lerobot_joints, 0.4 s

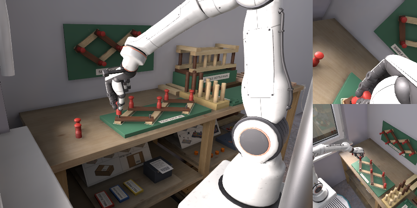R joints -3 4 118 -51 28 41, 640 -29 99, 5 -15 -99, 97 -22 9, 2, tips 22 53 176, 34 73 178, 9 80 178, -14 61 79, -31 59 72. Torso joints 371. Base. Camera -71 601 444, 59 -74 -34, -77 -63 3
{"j1.pos": -2.5, "j2.pos": 3.8, "j3.pos": 118.1, "j4.pos": -50.6, "j5.pos": 28.2, "j6.pos": 40.6, "grip.pos": 2, "thumb_x.pos": 21.6, "thumb_y.pos": 52.6, "thumb_z.pos": 176.2, "index_x.pos": 34.1, "index_y.pos": 72.7, "index_z.pos": 177.6, "middle_x.pos": 9.1, "middle_y.pos": 79.9, "middle_z.pos": 178.3, "ring_x.pos": -14.1, "ring_y.pos": 60.9, "ring_z.pos": 79.4, "little_x.pos": -30.9, "little_y.pos": 59.5, "little_z.pos": 72.3, "t1.pos": 370.8, "forward.pos": 0.0, "left.pos": 0.0, "turn_left.pos": 0.0}

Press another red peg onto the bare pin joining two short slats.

{"j1.pos": -2.4, "j2.pos": 4.5, "j3.pos": 118.7, "j4.pos": -52.5, "j5.pos": 27.0, "j6.pos": 43.3, "grip.pos": 0, "thumb_x.pos": 22.5, "thumb_y.pos": 69.6, "thumb_z.pos": 170.6, "index_x.pos": 32.8, "index_y.pos": 68.8, "index_z.pos": 176.2, "middle_x.pos": 8.1, "middle_y.pos": 66.8, "middle_z.pos": 171.7, "ring_x.pos": -14.7, "ring_y.pos": 60.8, "ring_z.pos": 79.3, "little_x.pos": -30.3, "little_y.pos": 59.2, "little_z.pos": 73.0, "t1.pos": 370.8, "forward.pos": 0.0, "left.pos": -0.1, "turn_left.pos": 0.0}
